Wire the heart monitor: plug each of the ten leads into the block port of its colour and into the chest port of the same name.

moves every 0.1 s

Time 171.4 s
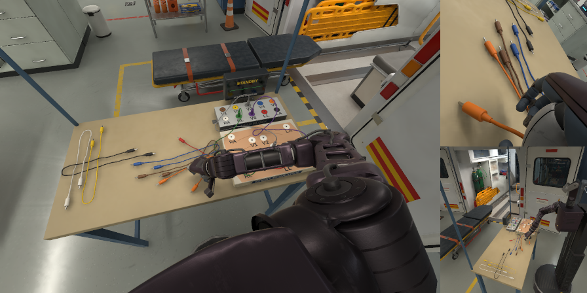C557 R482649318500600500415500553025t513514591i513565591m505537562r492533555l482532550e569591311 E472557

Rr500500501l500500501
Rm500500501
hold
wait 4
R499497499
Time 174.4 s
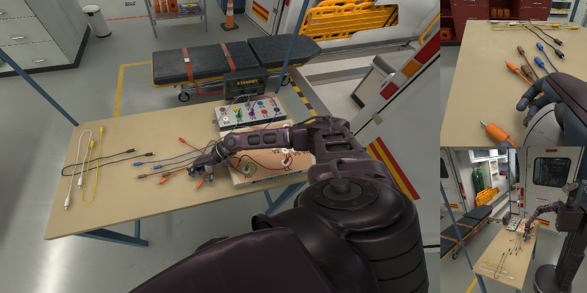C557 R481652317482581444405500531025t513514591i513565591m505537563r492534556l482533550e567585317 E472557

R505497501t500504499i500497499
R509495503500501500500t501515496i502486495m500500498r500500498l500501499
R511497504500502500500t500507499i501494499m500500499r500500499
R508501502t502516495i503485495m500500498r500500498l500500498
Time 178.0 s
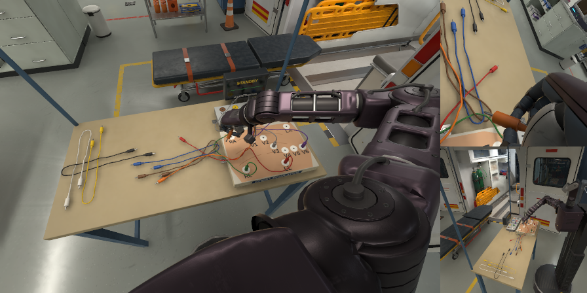C557 R512617347507599511415500552002t514527590i516546591m506538553r492535548l482535543e591557310 E472557

R559490532522503486500t501509496
R566493514523503485500t501509496
R570495498523503485500t501511495i502490494
R570498486522503485500t502509496i502492495
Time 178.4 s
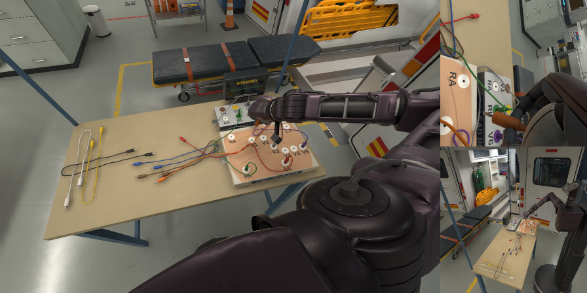C557 R538614356526589539417500555003t514527590i516546592m506538552r492536547l482535542e600547298 E472557

R569501482522503485500t502510495i502490494e519472460
R566507483521503486500t502512495i501488493e514483465
R560515487519503487500t502513494i501487492e509493477
R549527493516502490500t503515493i503486491e502505496
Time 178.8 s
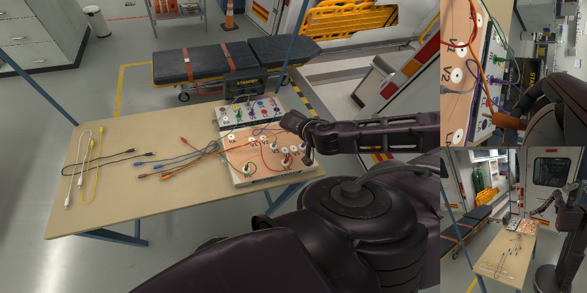C557 R564616351542569559419499559002t513528590i516546592m506538552r492536547l482535542e606539286 E472557

R537538500513502493500t503516492i503485489e497518513
R521543503508500496500t503517491i503484489
R511542503505500498500
R503534501
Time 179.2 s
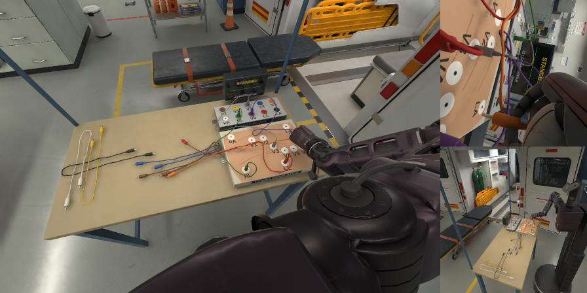C557 R576631351547558567420497560001t513528589i516546592m506538552r492536547l482535542e604547292 E472557

R500524500t503515493i503485490
R499512500t503516492i503484489
R499504499t503512494i503487492r499501499
Rt502508497i501492495
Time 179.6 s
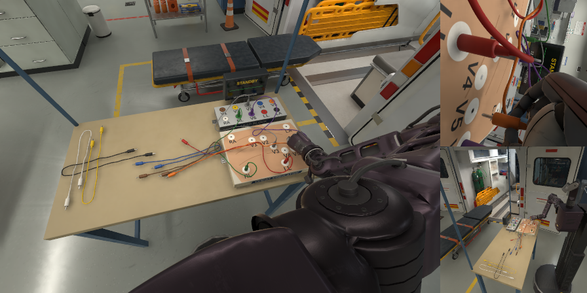C557 R576638351547557567420496560001t513528590i516546592m506538552r492536547l482535542e601551296 E472557

hold
hold
Ri502491495
hold
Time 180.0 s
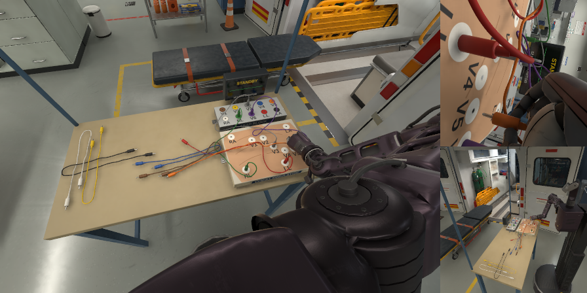C557 R576638351547557567420496560002t514528590i515547592m506538552r491537547l482536542e601551296 E472557

R499499501
hold
hold
hold
R499502501499500501500
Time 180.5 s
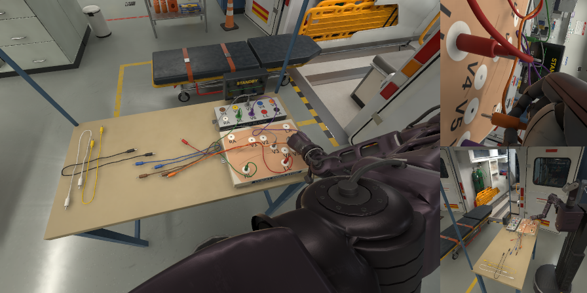C557 R576638351547557567420496560002t514528590i516547592m506538552r491537547l482536542e601551296 E472557

R499505501498500502500
R499507501498500502500
R499507500
R499507500
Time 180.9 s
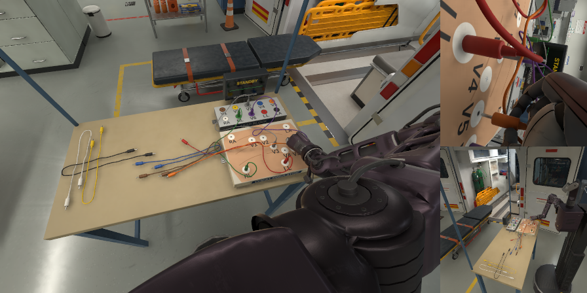C557 R576640352546560566420496560002t514528590i516547592m506538552r491537547l482536542e601552297 E472557

R499506500
R498504500
hold
Rt502510496i501489494
